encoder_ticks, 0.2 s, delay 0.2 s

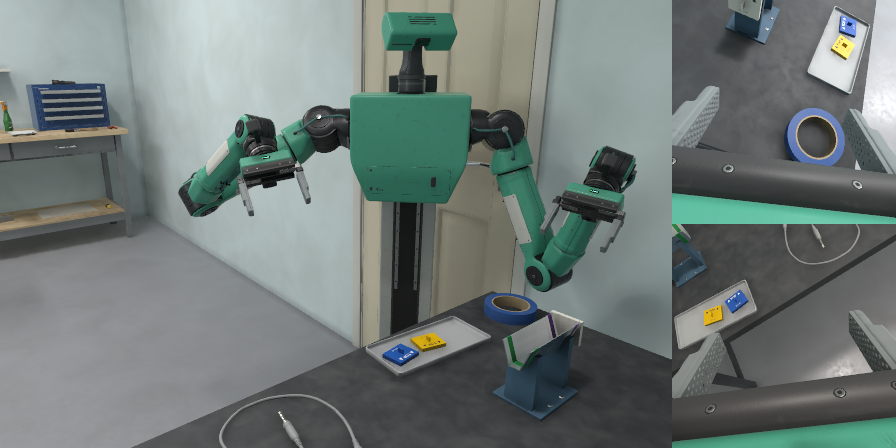R joints 36 56 -18 131 -115 75 28, 554 -247 1065, 65 43 -62, 46 -88 -13, 110. L joints 12 19 33 134 64 -110 165, 470 358 996, 64 -47 -61, -52 -85 11, 110. Torso joints 604. Camera 1533 50 1327, -94 -17 -29, -18 98 -1
2463,2681,1838,3538,738,2905,2366,110,2183,2265,2426,3576,2775,801,3922,110,604

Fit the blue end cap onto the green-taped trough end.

2472,2680,1840,3536,745,2913,2367,110,2192,2269,2426,3576,2779,794,3930,110,561
